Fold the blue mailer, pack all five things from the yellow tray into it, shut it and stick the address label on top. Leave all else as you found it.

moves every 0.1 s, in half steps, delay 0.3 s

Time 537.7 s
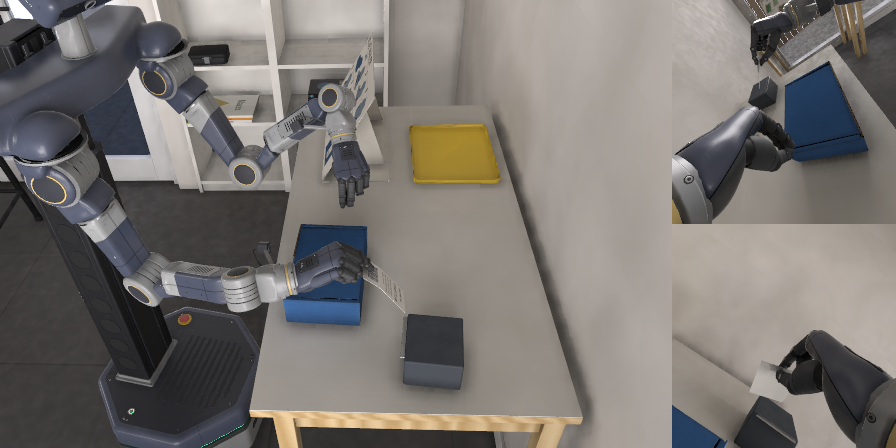C540 R504694447583554513553416508000t515544623i516555625m506545562r490543556l478542551e389719469 L497707514502599490480511597000t515459624i523450625m507450625r490459561l479460555e436706554

R441496588
R446500580
R460516556501498502500
R477534533
R490548515
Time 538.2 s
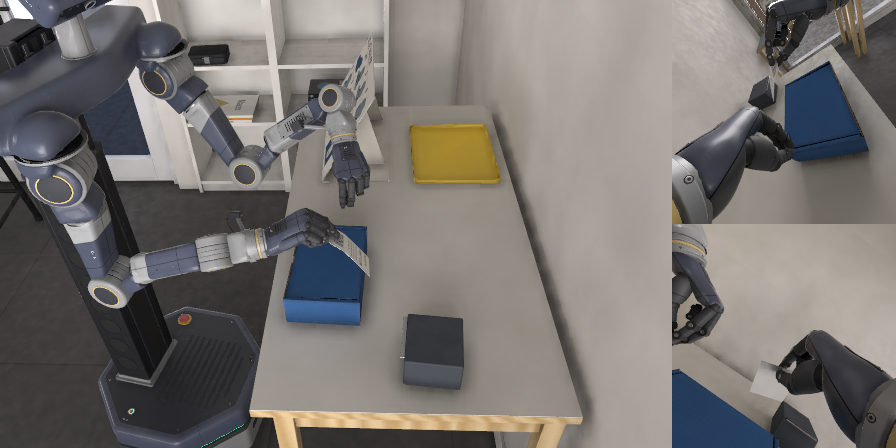C540 R488693471582555514554417510000t515544623i516555625m506545562r490543556l478542551e368723472 L497707514502599490480511597000t515459624i523450625m507450625r490459561l479460555e436706554

R493554504
R488548502499500503500
R481540503
R479534503499500503500
R476532502498500505500
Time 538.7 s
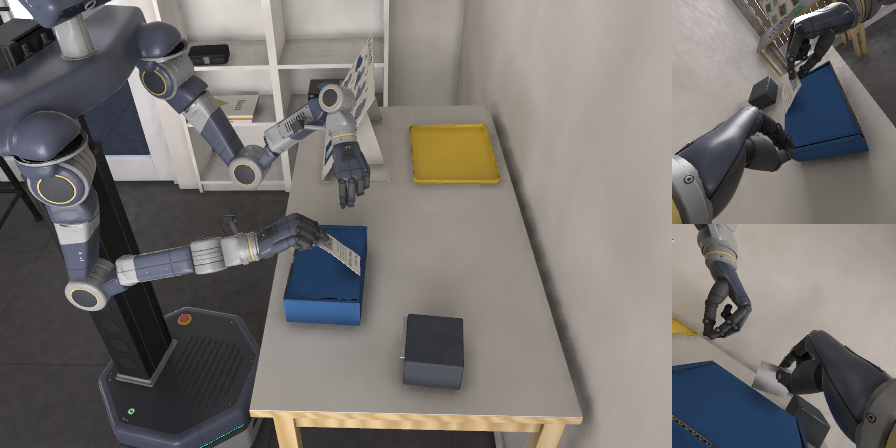C540 R483704477581556515555417510000t515544623i516555625m506545562r490543556l478542551e356723470 L497707514502599490480511597000t515459624i523450625m507450625r490459561l479460555e436706554

R477530504499500507500
R477526504499500507500
R475524505498500508500
R475522505498500508500
R485512502498500505500
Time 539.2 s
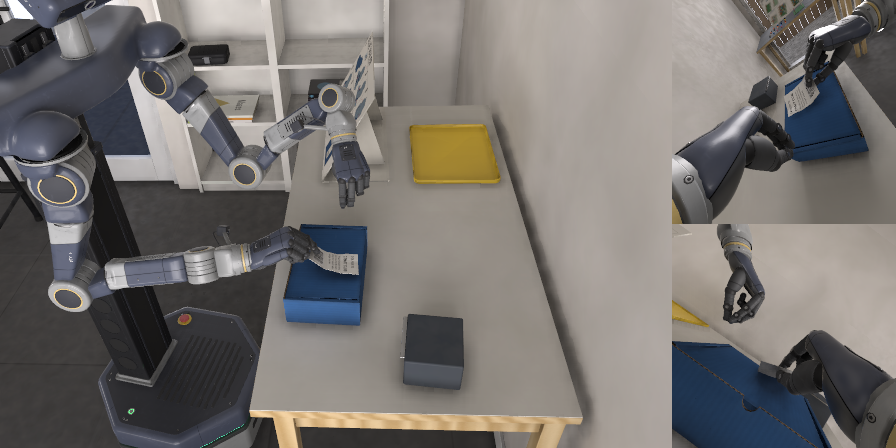C540 R478714478579560514559420510000t515544623i516555625m506545562r490543556l478542551e348721469 L497707514502599490480511597000t515459624i523450625m507450625r490459561l479460555e436706554

hold
R498498501t502507498
hold
L498500497
R498500501503502501500 L495502475
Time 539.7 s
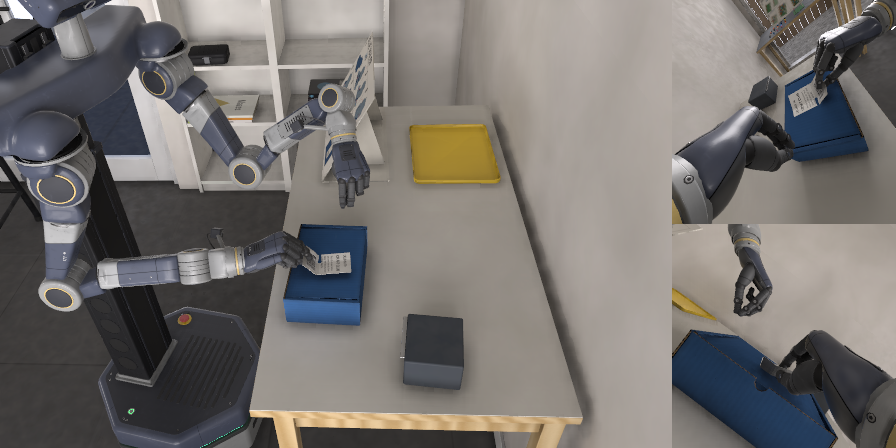C540 R474717478576564513563423511000t515544623i516555625m506545562r490543556l478542551e343720468 L497707514502599490480511597000t515459624i523450625m507450625r490459561l479460555e436706554

R498500501507506501500 L492506452
R498500501509508500500 L490508441
R497500504508508498500 L492508440
R497500504506508499500 L492508440
R499500503507508501500 L490508441
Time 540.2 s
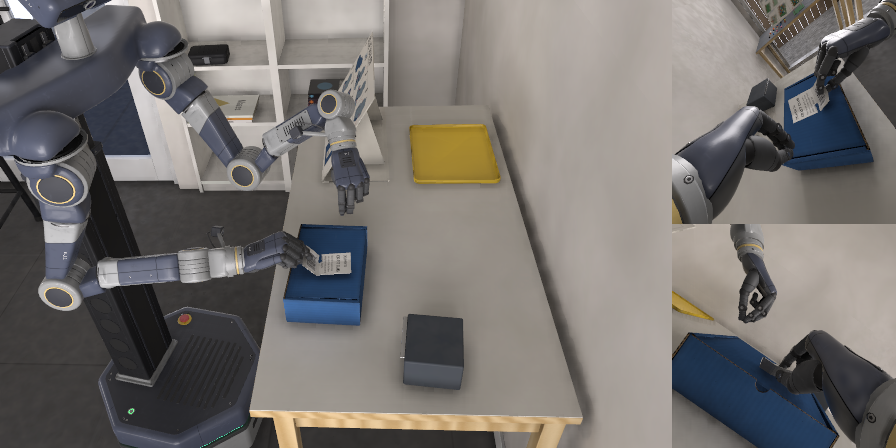C540 R474718478576564514564423507000t515544623i516555625m506545562r490543556l478542551e343720469 L497708507502599490480510597000t515459624i523450625m507450625r490459561l479460555e436706552

R499498503509508500500 L490506441
R497498504509508500500 L491506443
L491510446
L491514450
L491520459
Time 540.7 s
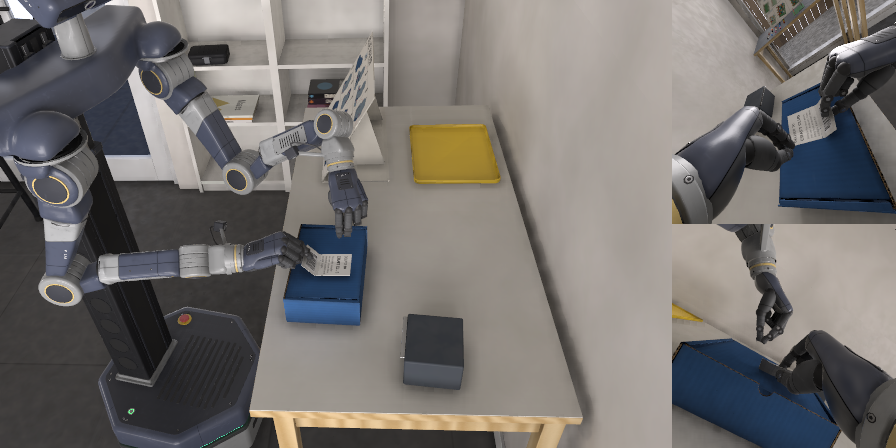C540 R474718479577562513563423496000t515544623i516555625m506545562r490543556l478542551e342719472 L495710490502599490480510598000t515459624i523450625m507450625r490459561l479460555e434705547

L492526473
L490532483
L491532487
L494528494
L497526499
